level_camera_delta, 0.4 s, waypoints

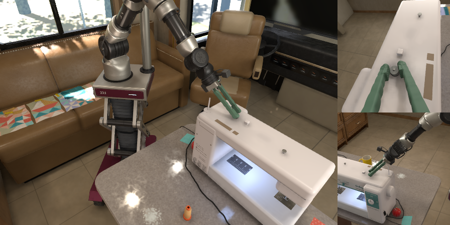R 274 529 683, 64 70 -31, -44 0 -90, 18. Camera 869, 1 62 79, 100 -1 0

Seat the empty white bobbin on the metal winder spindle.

R500500499500500500518
